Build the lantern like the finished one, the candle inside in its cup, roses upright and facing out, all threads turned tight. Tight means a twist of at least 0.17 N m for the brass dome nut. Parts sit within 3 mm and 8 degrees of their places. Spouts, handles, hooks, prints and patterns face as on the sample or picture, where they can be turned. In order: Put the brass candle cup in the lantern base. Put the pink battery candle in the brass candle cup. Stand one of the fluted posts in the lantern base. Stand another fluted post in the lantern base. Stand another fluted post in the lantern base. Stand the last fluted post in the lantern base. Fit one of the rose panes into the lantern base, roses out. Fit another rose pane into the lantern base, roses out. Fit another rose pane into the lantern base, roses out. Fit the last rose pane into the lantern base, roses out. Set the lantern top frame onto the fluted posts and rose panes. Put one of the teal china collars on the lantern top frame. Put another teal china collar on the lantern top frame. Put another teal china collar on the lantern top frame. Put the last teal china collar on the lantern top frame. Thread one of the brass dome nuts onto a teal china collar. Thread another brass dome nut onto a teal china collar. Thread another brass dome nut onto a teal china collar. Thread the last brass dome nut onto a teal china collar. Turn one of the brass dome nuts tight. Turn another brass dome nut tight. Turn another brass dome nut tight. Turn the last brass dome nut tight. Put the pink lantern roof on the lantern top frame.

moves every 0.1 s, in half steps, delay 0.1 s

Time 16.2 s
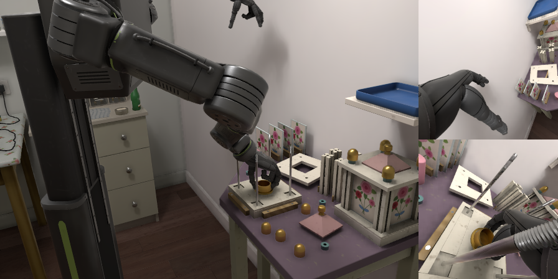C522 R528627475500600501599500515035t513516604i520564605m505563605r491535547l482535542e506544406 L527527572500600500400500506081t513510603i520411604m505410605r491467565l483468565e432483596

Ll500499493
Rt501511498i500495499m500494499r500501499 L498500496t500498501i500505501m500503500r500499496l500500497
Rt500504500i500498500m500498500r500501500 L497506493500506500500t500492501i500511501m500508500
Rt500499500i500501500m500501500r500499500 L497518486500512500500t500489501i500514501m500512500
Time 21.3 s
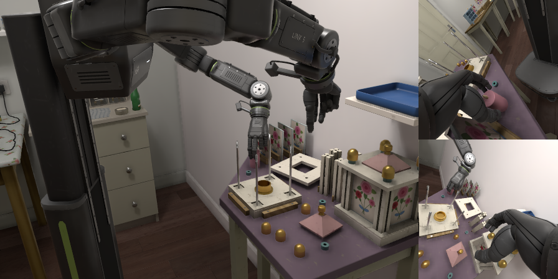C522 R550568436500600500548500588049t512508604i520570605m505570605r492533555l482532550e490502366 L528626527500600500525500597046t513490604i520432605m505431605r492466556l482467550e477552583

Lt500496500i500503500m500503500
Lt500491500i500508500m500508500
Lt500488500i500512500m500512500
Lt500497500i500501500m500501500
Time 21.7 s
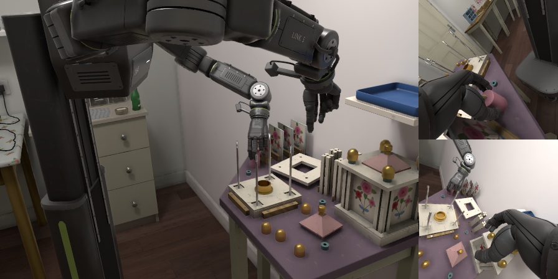C522 R550568436500600500548500588049t512508604i520570605m505570605r492533555l482532550e490502366 L528626527501600500525500597035t513484604i520437605m505436605r492466556l482467550e477552583

Lt500492499i500503499m500503499r500500498l500500498
Lt501487497i500505499m500505498
L498496499t501485497i499508499m500508498r500500497l501500498
L498484499m500508498l501499498
L498464499t501489497r500500498e504480512
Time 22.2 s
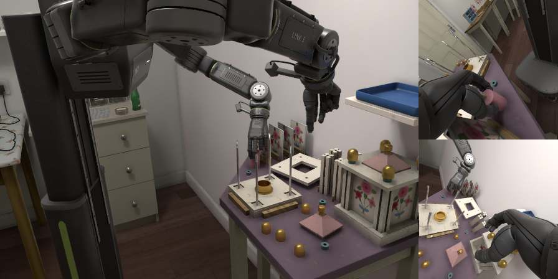C522 R550568436500600500548500588049t512508604i520570605m505570605r492533555l482532550e490502366 L528626527501600500525500597027t513479604i520440605m506439605r492466553l482467549e477552583

L498430499t501491498i500505499m500506499r500500498l500500498
L498398496r500500498l500500498
L497374486500498500500r500500498
L498364475t500489497r500500498l500500498
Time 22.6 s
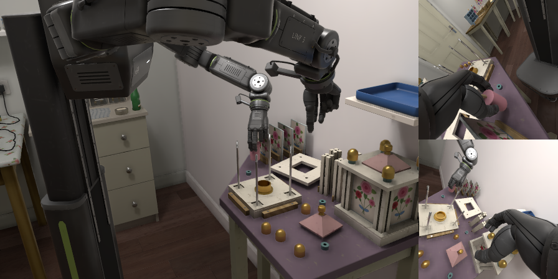C522 R550568436500600500548500588049t512508604i520570605m505570605r492533555l482532550e490502365 L528617527501600500525500597027t513480604i520441605m506440605r492466551l482467546e477548586

L499364454499496502500t500487497i499506499m499507498r500500498
L497372436501496503500t501486496i499507498r500499498l500499498
L498388412501494503500
L497404395499492502500e555496467
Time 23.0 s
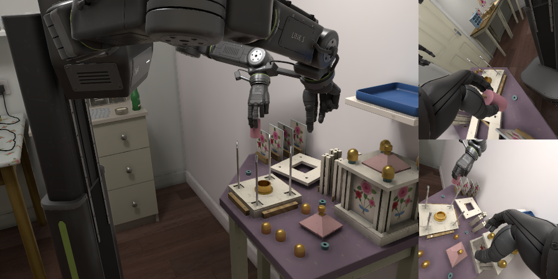C522 R550568437500600500548500588049t512508604i520570605m505570605r492533555l482532550e490502366 L528595520501600500523500597027t513480604i520441605m505440605r492466549l482466544e479541589

L498424379499490502500r499499499l500499499
L497446369500490500500
L497474362500490500500
L497504362498490499500
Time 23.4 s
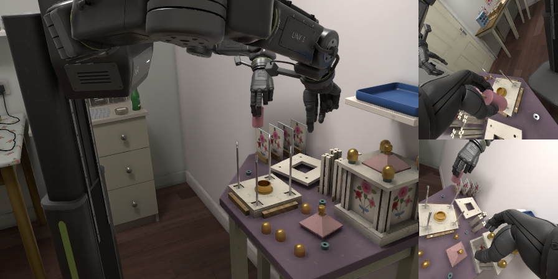C522 R550568436500600500548500588049t512508604i520570605m505570605r492533555l482532550e490502366 L528581502500600501518499598026t513479604i520441605m505440605r491465547l482465543e489541582

L498542375498492499500
L497578395498492499500
L497610431
R497498501 L495628463
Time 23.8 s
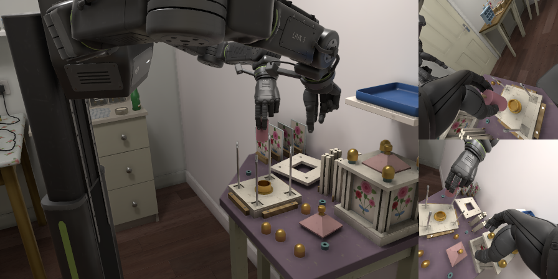C522 R551568436500600500548500588049t512508604i520570605m505570605r492533555l482532550e490502366 L528586480500600501513499599026t513479604i520441605m505440605r491465547l482465543e498549567

L496626488
L497610498
L496578502
L496550502
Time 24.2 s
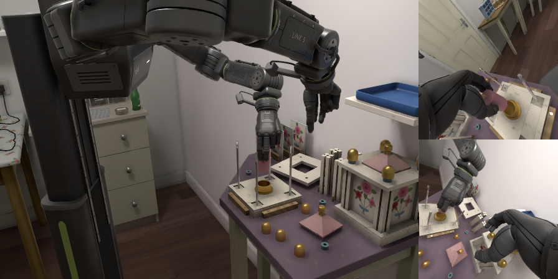C522 R550568436500600500548500588049t512508604i520570605m505570605r492533555l482532550e490502365 L528605475500600500512500599026t513479604i520441605m505440605r491465547l482465543e496557562

L496526502
Lt501491498i499504499m500506498r500499500
hold
hold
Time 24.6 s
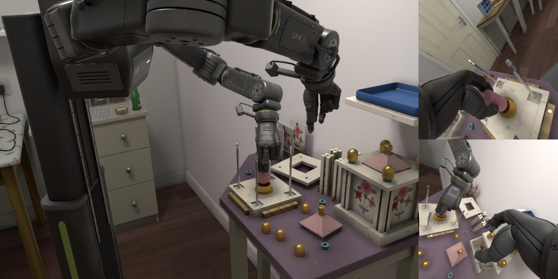C522 R550568436500600500548500588049t512508604i520570605m505570605r492533555l482532550e490502365 L528612475500600500512500599027t513480604i520441605m505440605r491465547l482465543e494560561

hold
L499500502
L498504499
L498508499499500497500
L497510501
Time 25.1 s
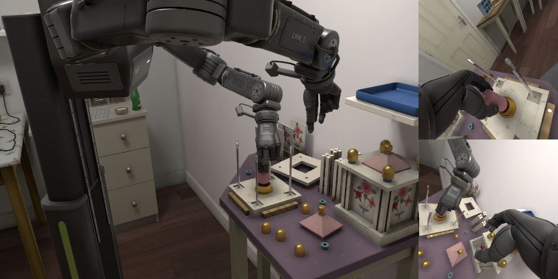C522 R550568436500600500548500588049t512508604i520570605m505570605r492533555l482532550e490502365 L528612476500600500512500599027t513480604i520441605m505440605r491464547l482465543e494560561

L497510501
L497512501
L497512501
L497512501
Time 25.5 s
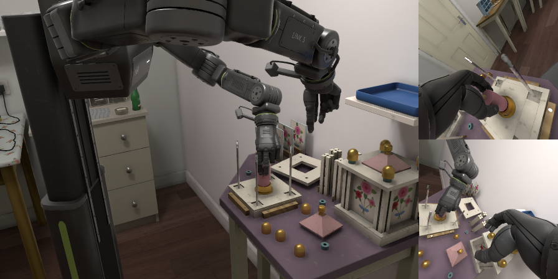C522 R550568436500600500548500588049t512508604i520570605m505570605r492533555l482532550e490502365 L528614475501600500512500599027t513480604i520441605m505440605r491464547l482465543e493560560

L499512502t499490498
L499512502
L499512502
L497510501
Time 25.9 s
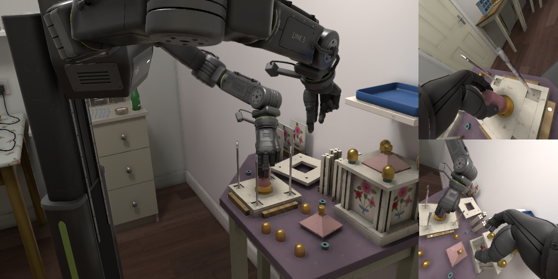C522 R550568436500600500548500588049t512508604i520570605m505570605r492533555l482532550e490502365 L528617475501600500512500599027t512480604i520441605m505440605r491464547l482465543e493561560

L497510501
L497508501
L497506501
hold
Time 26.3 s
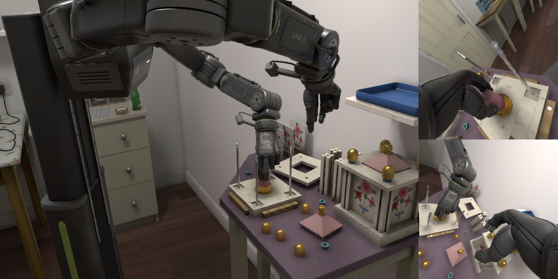C522 R550568436500600500548500588049t512508604i520570605m505570605r492533555l482532550e490502365 L528619475501600500512500599027t512480604i520441605m505440605r491464547l482465543e493562559

hold
L499498502t501488497i499505499
hold
hold
Lm500506498
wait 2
L497500501t501494499i500503500m500503499
Lt500501500i500501500m500500501
Li500499500m500499500
Lt500501500i500498500m500498500
Lt500502500i500497500m500498500
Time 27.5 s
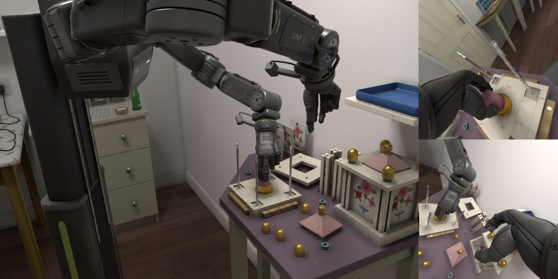C522 R550568436500600500548500588049t512508604i520570605m505570605r492533555l482532550e490502365 L528619475501600500512500599030t512482604i519440605m505439605r491464547l482465543e493562559

Lt500503500i500497500m500497500
Lt500504500i500497500m500497500
Lt500504500i500497500r500500502l500501501
Lr500500503l500502504
Lt501502500m500499500r500501503l500501503
